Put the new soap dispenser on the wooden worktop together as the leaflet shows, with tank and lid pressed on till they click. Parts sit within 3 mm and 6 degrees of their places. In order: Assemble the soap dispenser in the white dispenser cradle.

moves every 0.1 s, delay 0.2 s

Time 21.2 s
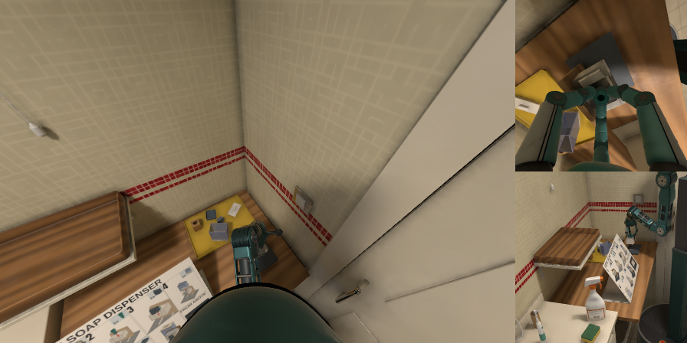C545 R498687323502600502454502411021t500482652i517510653m484509653e499650244

Ri492493496m508494496
Rt500506498i494494497m506495497
Rt500502499i498498499m502498499
Rt500499500i501500500m499500500
Rt500499500i501501500m499501500
Rt500498500i502501500m498501500
Rt500498500i502501500m498501500
Rt500495500i504503500m495503500
hold
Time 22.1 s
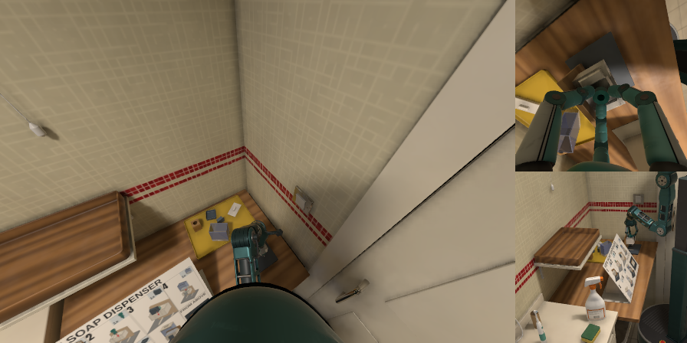C545 R498686323502600502454503411025t500479653i519511653m482510653e499650244

hold
hold
Rt500499500
Rm499501500
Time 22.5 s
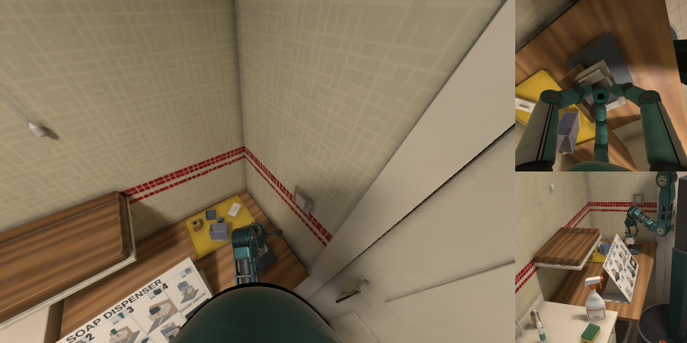C545 R498686323502600502454503411035t500474653i523513653m478513653e499650244

Rm499501499
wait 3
R500496500t500498500i502501500m498501501
R500491500t500492500i507504500m494504501
R500487500t500491499i508505499m492504500
R498486502t500493500
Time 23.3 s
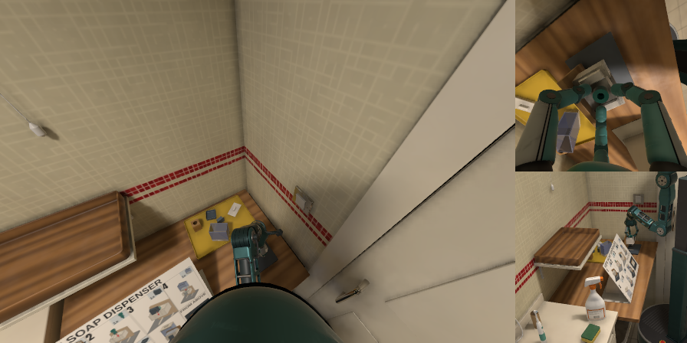C545 R498686323502600502454503411037t500473653i523513653m477514652e499650245

R492487507499499500500t500497500m497502500
R485488513498498499500i501501500
R477491522497497499500
R470494529496496499500
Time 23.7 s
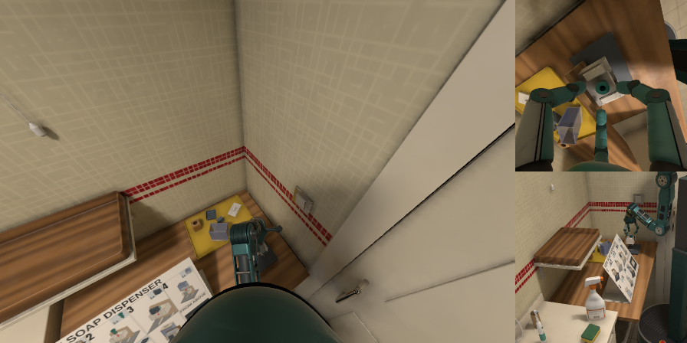C545 R497680324502600502455502411054t500464653i531518652m469518652e498650249

R465496532496496499500
R463498533497496500500
R463500533497496500500
R463501533497496500500
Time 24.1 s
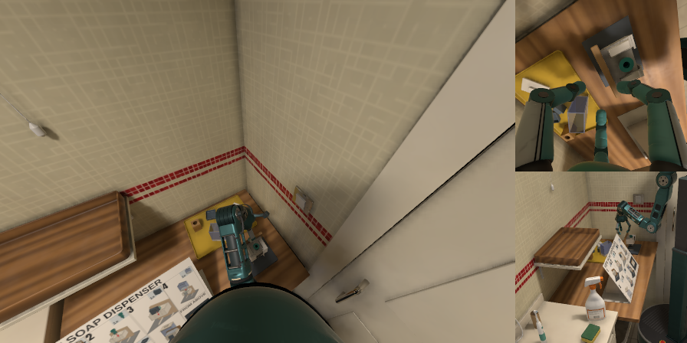C545 R484677336504600496460498409055t500464653i531518652m469518653e492647264

R463502534497496500500
R463503534497496500500
R464505533497495500500
R466507531497495499500
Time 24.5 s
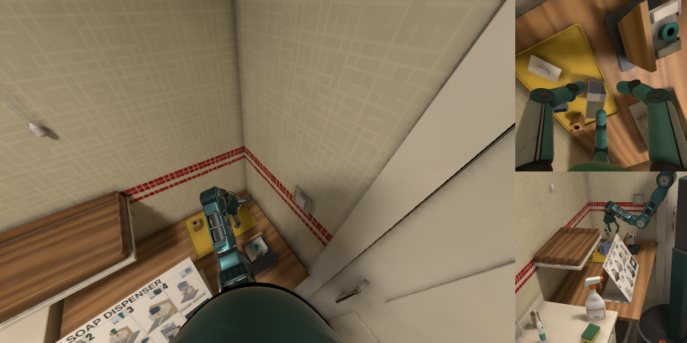C545 R468678350505599491465493406055t500464653i531518652m469518653e483639281

R471508526498497500500
R477509521499498500500
R486510514500498500500
R493509508
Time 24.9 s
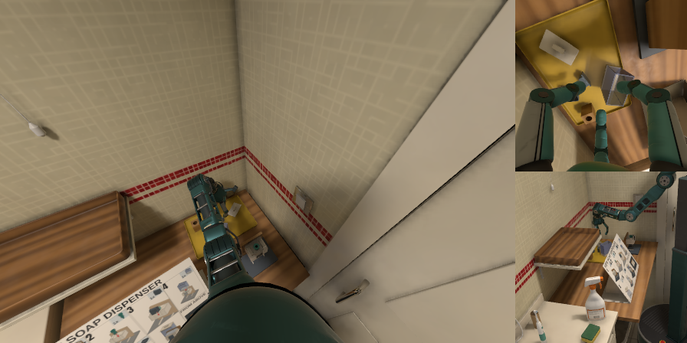C545 R453680363507599486471488405055t500464653i531518652m469518653e473626296

R497506503500499501500
hold
hold
hold
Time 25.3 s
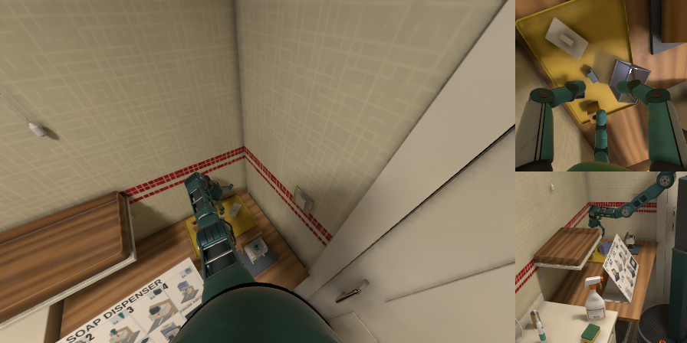C545 R448684368508599485473487404055t500464653i531518652m469518653e469620301

R500505500e500506499
R500513500e500514500
R500520500e500520500
R500525500e500521500
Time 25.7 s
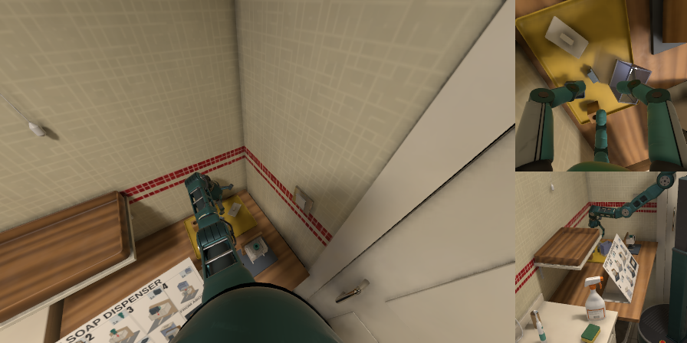C545 R448684368507599485473488404055t500464653i531518652m469518653e469620301

R500525500e500520500
R500522500e500519500
R500519500e500519500
R500514500e500520500
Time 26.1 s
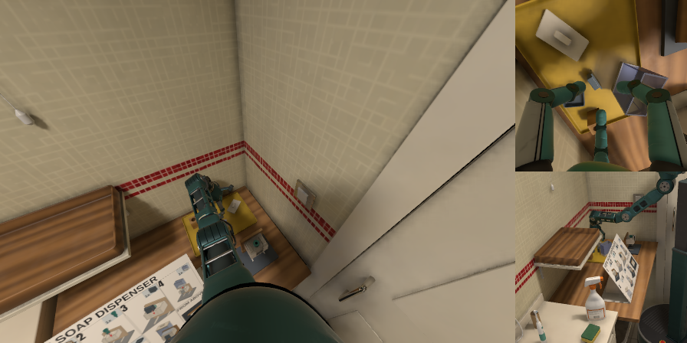C545 R449686367507599485474487404055t500464653i531518652m469518653e469620301

R500507500e500515499
hold
hold
hold
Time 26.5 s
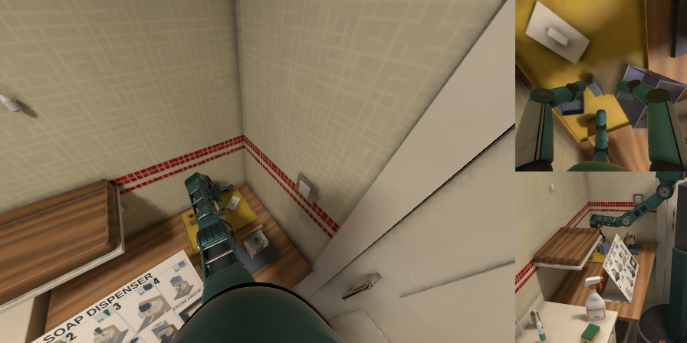C545 R449684367507599485473487404055t500464653i531518652m469518653e470620300

hold
R501508500
R501516501
R501517500
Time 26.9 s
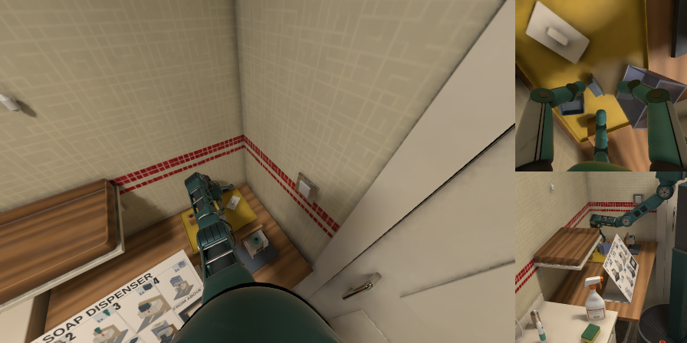C545 R448684368507599485474487404055t500464653i531518652m469518653e469620301

R500514499
R500511499
R500507500
hold
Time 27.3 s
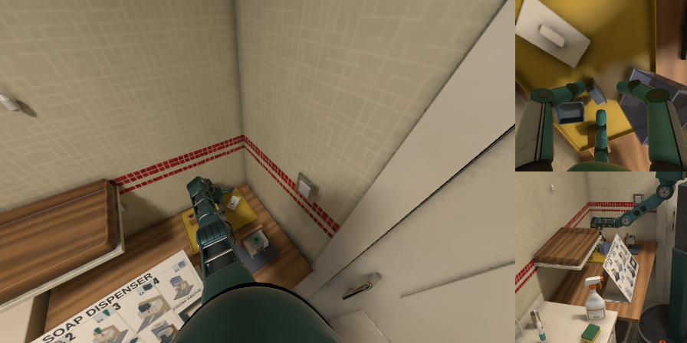C545 R449691367507599485473487404055t500464653i531518652m469518653e469619301

R500501500
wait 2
Rt500503500i498499500m503498500
Rt500509500i493496500m508496500
Rt500503500i499499500m502499500
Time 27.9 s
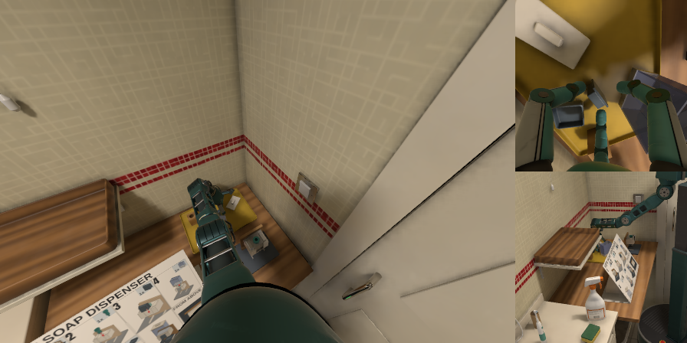C545 R449693367507599485474487404055t500464653i531518652m469518653e469618302

Rt500505498i494497498m506496498
Rt500503500i499499500m502499500
Rt500505500i497498500m504498500
Ri498499501m503498501
